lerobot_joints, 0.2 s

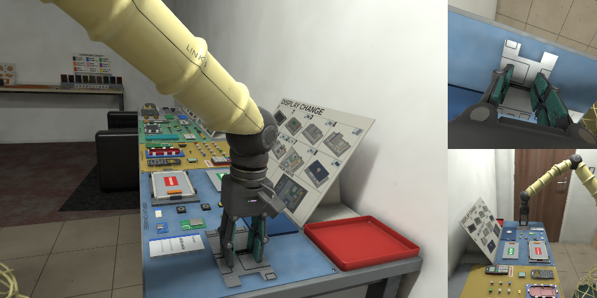R joints 142 26 19 100 -40 -54 112, 762 -278 25, 0 0 -100, -100 -7 0, 43. Torso joints 437. Base. Camera 613 -693 354, 23 93 -29, 97 -23 5
{"j1.pos": 142.3, "j2.pos": 25.8, "j3.pos": 18.6, "j4.pos": 100.0, "j5.pos": -39.9, "j6.pos": -53.9, "j7.pos": 111.8, "grip.pos": 38, "t1.pos": 436.9, "forward.pos": 0.0, "left.pos": 0.0, "turn_left.pos": 0.0}

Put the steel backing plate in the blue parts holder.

{"j1.pos": 142.0, "j2.pos": 25.6, "j3.pos": 18.5, "j4.pos": 100.0, "j5.pos": -39.9, "j6.pos": -53.4, "j7.pos": 111.9, "grip.pos": 30, "t1.pos": 436.9, "forward.pos": 0.0, "left.pos": 0.0, "turn_left.pos": 0.0}
